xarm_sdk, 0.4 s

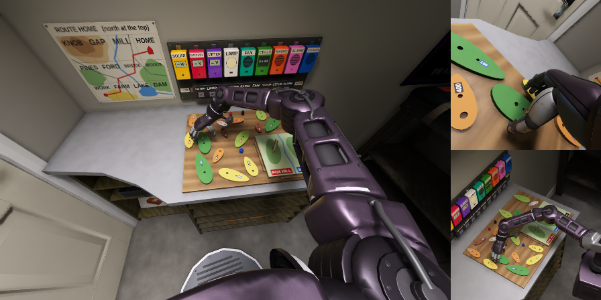R 578 -70 47, 0 0 -100, 6 100 0, 67, tips 13 0 105, 18 79 105, 3 79 105, -10 80 102, -23 79 90. Base. Head -17 50. Camera 125 -24 504, 61 -19 -77, -29 -96 0
arm.set_servo_cartesian([577.9, -69.8, 47.4, 179.9, -0.1, 176.6])
arm.set_gripper_position(702)
arm.move_thumb(12.7, -0.4, 104.7)
arm.move_index(17.8, 78.6, 105.0)
arm.move_middle(2.8, 79.1, 105.2)
arm.move_ring(-10.4, 79.7, 102.2)
arm.move_little(-23.5, 79.3, 90.1)
base.move(0.0, 0.0, 0.0)
head.move(-17.0, 49.9)

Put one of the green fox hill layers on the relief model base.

arm.set_servo_cartesian([574.2, -70.7, 29.5, 179.9, -0.1, 176.6])
arm.set_gripper_position(705)
arm.move_thumb(12.7, -0.5, 103.9)
arm.move_index(17.8, 78.6, 104.9)
arm.move_middle(2.8, 79.2, 105.2)
arm.move_ring(-10.5, 79.5, 102.2)
arm.move_little(-23.6, 80.6, 89.5)
base.move(0.1, -0.1, 0.0)
